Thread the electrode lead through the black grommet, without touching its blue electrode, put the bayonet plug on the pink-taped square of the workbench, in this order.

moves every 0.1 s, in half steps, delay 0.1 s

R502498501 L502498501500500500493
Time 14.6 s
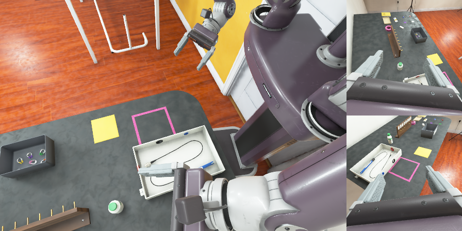C562 R520622379443546432421491560094e535530431 L490588259415552504508506599094e572502282

L503504504501500498500
L504510509505498494493
L504524518509496487500
L506538528514496480493
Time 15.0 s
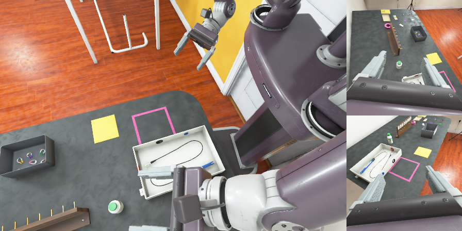C562 R520622379443546432421491560094e535530431 L490591261417556505507502600080e571503282

L507548535517494475500
L508554538517492471491
L508558542516492468500
L509562545514490469489
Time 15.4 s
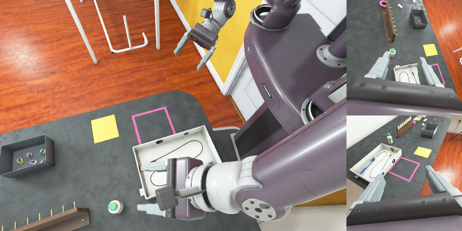C562 R520622379443546432421491560094e535530431 L491601268429570508502490599064e566503283

L510568546509488469500
L511572548505486469489
L510574550500484469500
L509578554496482473488
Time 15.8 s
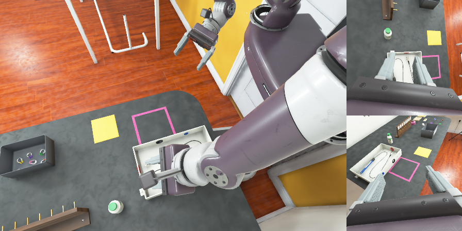C562 R520622379443546432421491560094e535530431 L493617278446584506489485598042e557507286

L507578553490482479500
L508576551488484485500
L509572549487484491500
L508566547485486499500
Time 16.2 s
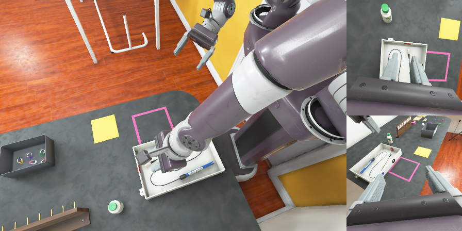C562 R520622379443546432421491560094e535530431 L493634290460591494474495596030e552520296

L508562542485486503500e527582545
L502556535487486509497e485550535
L494554533490488515500
L494550530491488518500
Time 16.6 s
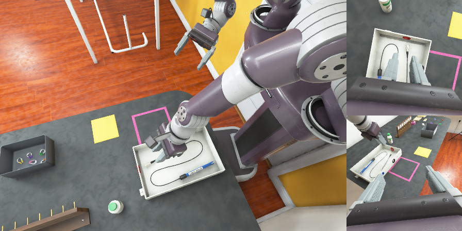C562 R520622379443546432421491560094e536530431 L494648298458589480464504593027e557538306

L492546521492486521500
L488544510494484526500
L487542498495486522500
Re499500502 L486538493498490517500e480546508
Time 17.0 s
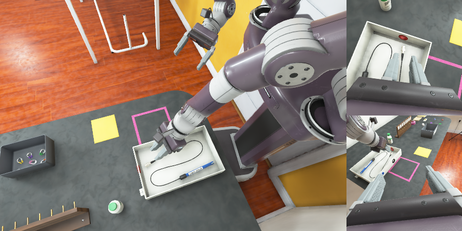C562 R520622380443546432421491560094e536530431 L492659302448580470453503588027e554550313

L488530492499494511500
L492522494
L497510496e488508496
L501502498e490498497
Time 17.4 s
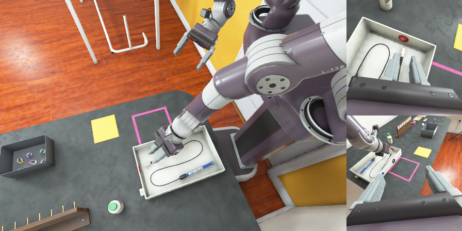C562 R520622379443546432421491560094e536530431 L489665301445576467449501586027e551558314

Le497498496
hold
hold
L502502496
L502506496
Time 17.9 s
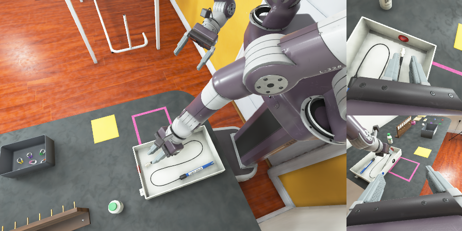C562 R520622379443546432421491560094e535530431 L489665301445576467449500586027e550558314

L502508496502498501500
L500506496e487504500
L500506496
L503508495500498500500
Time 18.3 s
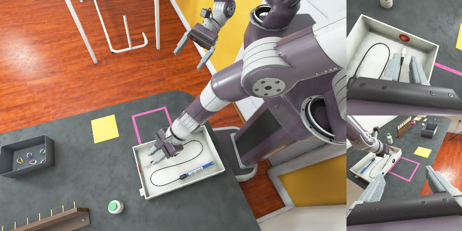C562 R520622379443546432421491560094e535530431 L489667300445576467449500586027e549559314

L503508495
L500506496
L502506496
L502508496500498500500
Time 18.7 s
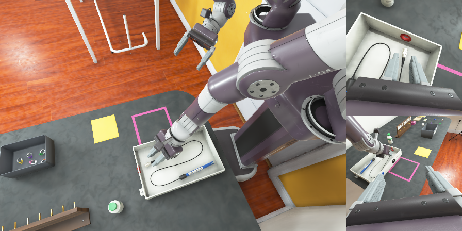C562 R520622379443546432421491560094e535530431 L489669299445577467448500585027e548561314

L501508498
L501508498
L503508499
L503508499
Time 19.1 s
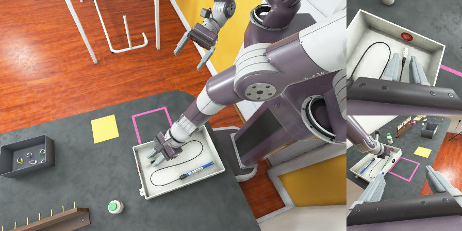C562 R520622379443546432421491560094e535530431 L489671299445577466447500585027e547564314

L503510499
L503508499
L502508501
L502508501
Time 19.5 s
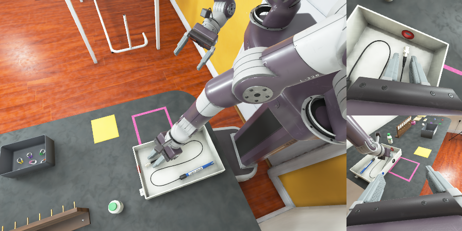C562 R520622379443546432421491560094e535530431 L489673299445577466447500585027e547565314

L503498499500500500474
L501498498
hold
hold
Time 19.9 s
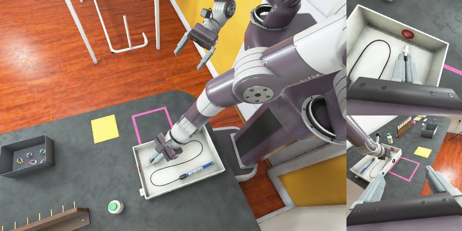C562 R520622379443546432421491560094e535530431 L489673299445576466447500585005e547565314

hold
hold
hold
hold
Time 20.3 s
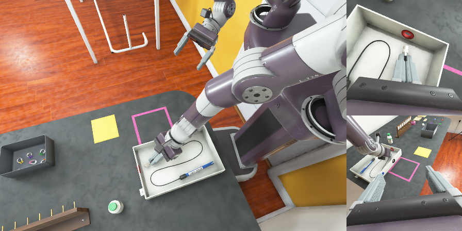C562 R520622379443546432421491560094e535530431 L489673299445576466447500585005e547565314

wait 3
L504498497
hold
hold
L503498499
hold
R501498498500500500492
R500502496502498501500 L501494498501502498500
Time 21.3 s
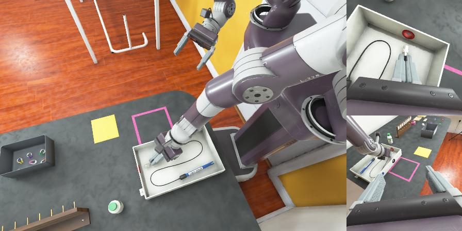C562 R520622379443546432421491560094e535530431 L489673299445576466447500585005e547565314

R496506491504496502483 L503488499500504500500
R491510482504492502500 L502484501499510502500
R488516476505488503492 L502482501497516501500
R481522470509484505500 L502482501495526502500e508486488
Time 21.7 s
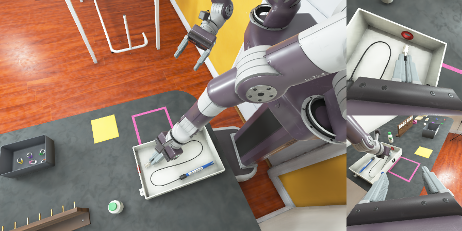C562 R518623378445546430419489557077e533531428 L489671299444576468450500587005e548563313

R475526465511482505492 L505486503494532504500e505486485
R473530461512480504500e484506469 L507492504494536504500e500490482
R473530460512480504491e478510442 L506494505495538502500e497490480
R473530460513480505500e474510444 L506494505495536502500
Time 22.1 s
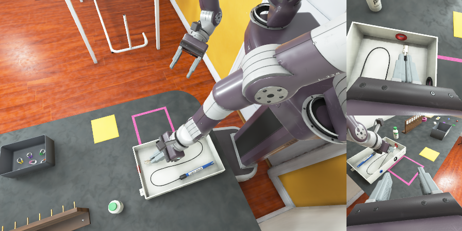C562 R513629370454550427412483544061e527533418 L490668300437574478471504596005e549560310

R473530461512480506492e486504470 L506494505495536504500e486492475
R473532464512480506500e482514452 L506496505494538504500e476494472
R473530461513480505491 L507496508495538502500e486496470
R473530461513480505500 L507498508495538502500e498500470
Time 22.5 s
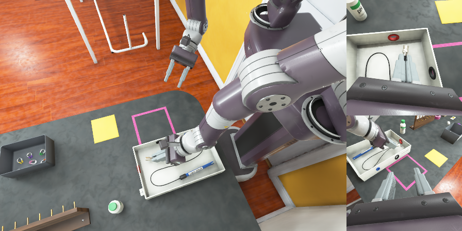C562 R506637362463555425407477529044e522536407 L491668301431572493498509600005e547559305

R473530464512480506492 L508500506494538504500e500504469
R473530464511480505500 L508498506494538504500
R473530461511480505500 L508498506495536504500
R472530463512480506500 L508498506494536504500
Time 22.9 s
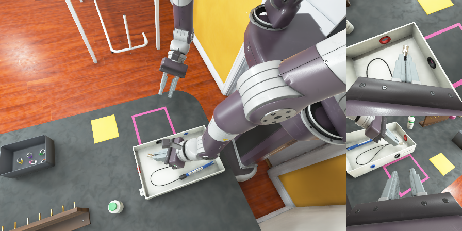C562 R499644354473560425405472511027e518540397 L493668302430571509526514596005e546559299

R473530464513480505500 L509500505495538502500
R475530465512480504500 L511500505495538502500
R475532465511480505500 L511500505494538504500
R482532464512480506500 L510500507494538504500
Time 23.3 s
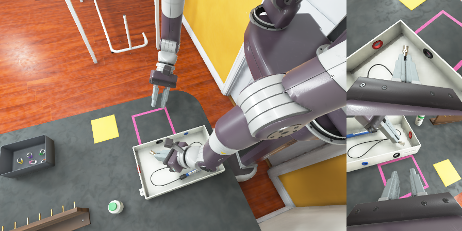C562 R492652344484567427406468492027e515546388 L494668304434570526553520582005e546560290

R491532464512480506500 L510500507495536502500
R499532466511482505500 L512500506495536502500
R506532467509486505500 L511500505494538504500
R509532469505490503500 L512500506494538504500
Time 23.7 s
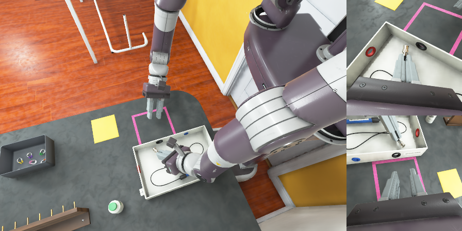C562 R490658337491572431409466477027e514550382 L496668305440571538571524566005e545560287

R513530471504492502500 L512500506495536502500
R513524475 L512500504495534502500
R510518480 L509500505495532502500e480500483
R508512488 L509500505495524502500e478498486
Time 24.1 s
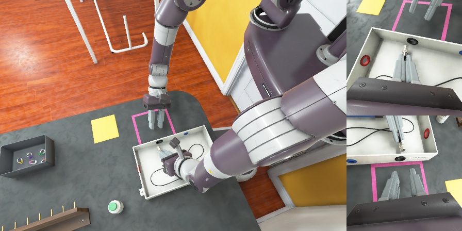C562 R491665331494574433411466470027e515556376 L498669306451572550586528543005e543560282

R505506494 L507500504497516501500
hold
L502498501500502500500
R502498501
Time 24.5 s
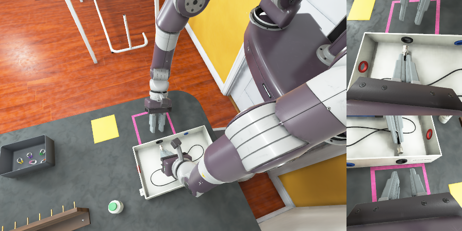C562 R492667328494574433411466470027e515558374 L499669306457573554590530531005e540560280

hold
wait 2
L503498504
R503496504 L502496505
hold
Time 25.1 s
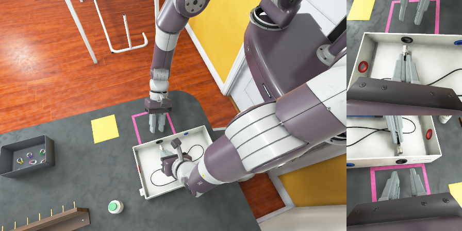C562 R492667328494574433411466470027e515558374 L500669306458573554590530531005e540560280

L501498503
hold
hold
L501498503
L500500504
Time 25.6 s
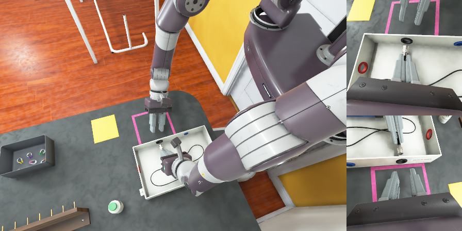C562 R492667329494574433411466471027e515558374 L499669307458573554590530531005e540560281

R502500501 L499500506
R503502499 L497500510
R502502496 L496500512
R503504495 L496500512
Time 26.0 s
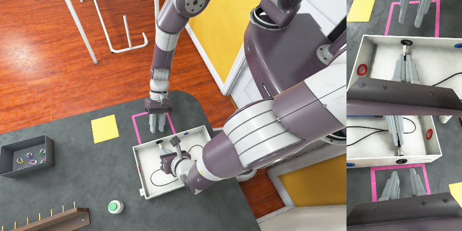C562 R492668328494574433411466471027e515559374 L499670308458573554590530531005e539561282

R503506495 L497500510
R502506496 L499498511
R502506496501500503500 L498498513
R503506495 L498498513
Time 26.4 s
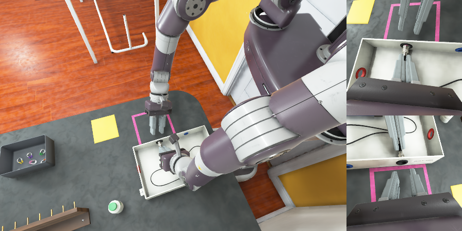C562 R492669327494574433411466470027e515560373 L498670310458573554590530531005e539561283

R503506495 L498498513
R501506494 L499498511
R503506495 L499498511
R503506495 L496498512
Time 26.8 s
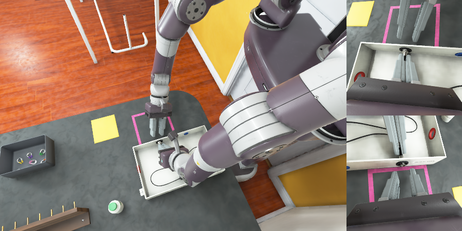C562 R492671326494574433411466470027e516562372 L497670313458573554590530531005e538561285

R501506494 L496498512
R501504494 L500498509
R504502493 L501498507
R505502494
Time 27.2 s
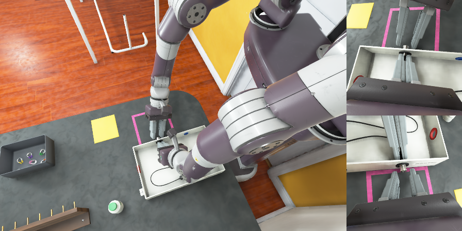C562 R493673324493574433411466470027e516564370 L496670315458573554590530531005e538561287

R505500494500498500500
R504500493
hold
hold
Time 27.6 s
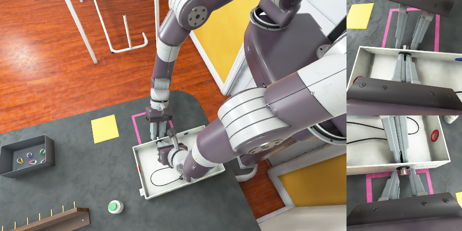C562 R493673322494574433411466470027e517564369 L496670315458572554590530531005e538561287

R504498502500500500473
L502498501
hold
R502498501
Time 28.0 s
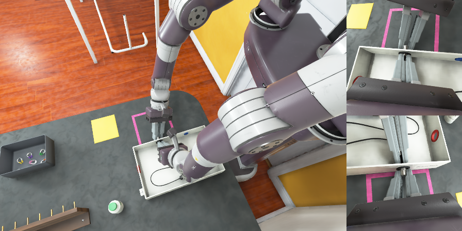C562 R493673322494574433411466470013e517564369 L496670315458573554590530531005e538561287

hold
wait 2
R504498502500500500500 L502498501499500502519
hold
hold
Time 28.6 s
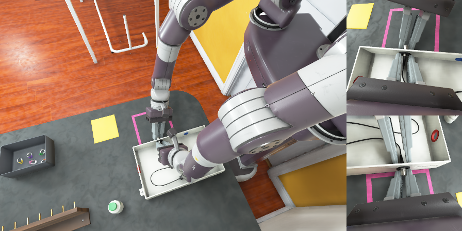C562 R493673322494574433411466470013e517564369 L496670315457572554590530531024e538561287

hold
R500498504500502500500 L503494499500500500503
R498498513503504499500 L505488496
R494498526505506498500 L508472488500498500509
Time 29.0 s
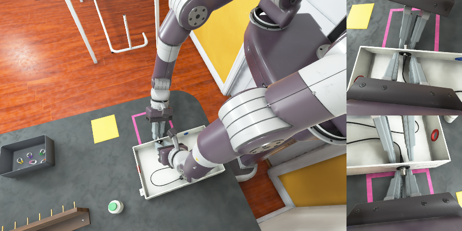C562 R493673323494575434411466470013e517564369 L497669314457572554590530531027e538561287

R489498539506508496500 L516452481500496500500
R488498546509512496500 L524436479500492500508
R490498546513518493500 L533424479500488500500
R492500543517522493500 L537418476500484500506
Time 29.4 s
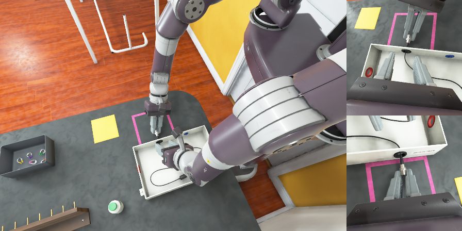C562 R490673331491579439408471476013e515562373 L500658310455572552589530535044e541551285

R494502538520524492500 L537418476500484500500
R498504535521526490500 L532430481501488498500
R496502534523528489500 L522448487501492498500e536454500
R497504532521526490500 L513468493500496500500
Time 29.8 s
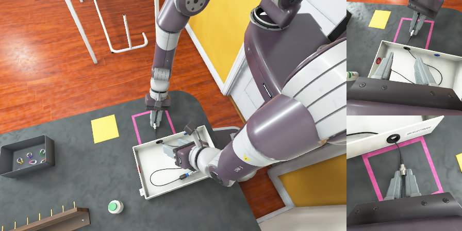C562 R489674339487587452403480490013e515557374 L507642305449573546584530544050e549534283

R498508526515520492500 L505486498500498500500
R497508519511514496500
R499506511508508497500
R500502504 L504498502
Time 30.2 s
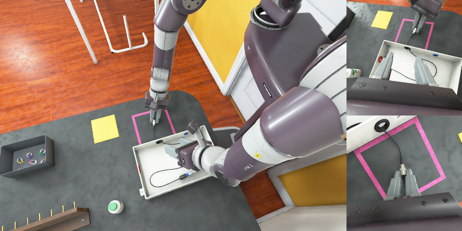C562 R489675344486592463401486502013e513555371 L508640304449573546584530546050e553530283

R503502504
hold
hold
hold
hold
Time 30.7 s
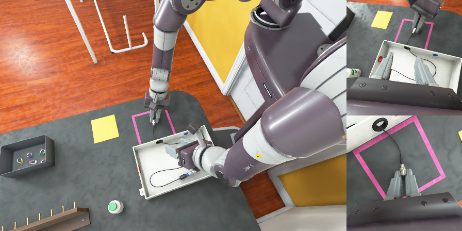C562 R488675344486592464401486502013e512555371 L508640304449573546584530546050e553530283

hold
R502498501500500500500
hold
hold
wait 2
